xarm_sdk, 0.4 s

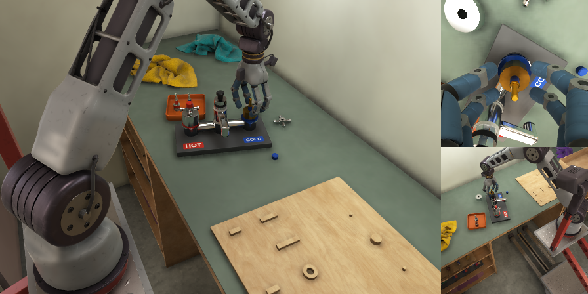R 831 297 96, 0 0 -100, 22 -98 0, 39, tips 18 -27 147, 18 27 147, -18 27 146, -18 -28 147. Base. Camera 348 -484 690, 34 69 -64, 90 -44 -1
arm.set_servo_cartesian([830.9, 296.6, 96.3, 179.8, 0.2, 12.6])
arm.set_gripper_position(260)
arm.move_thumb(18.5, -27.1, 146.5)
arm.move_index(18.4, 27.4, 146.5)
arm.move_middle(-18.4, 27.2, 146.3)
arm.move_ring(-18.4, -27.9, 146.7)
base.move(0.0, 0.0, 0.0)

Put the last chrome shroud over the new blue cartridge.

arm.set_servo_cartesian([835.8, 304.3, 154.7, 179.7, 0.5, 17.1])
arm.set_gripper_position(326)
arm.move_thumb(18.3, -32.9, 146.0)
arm.move_index(18.4, 32.1, 146.1)
arm.move_middle(-18.4, 31.8, 145.9)
arm.move_ring(-18.4, -32.4, 146.2)
base.move(0.1, 0.1, 0.0)
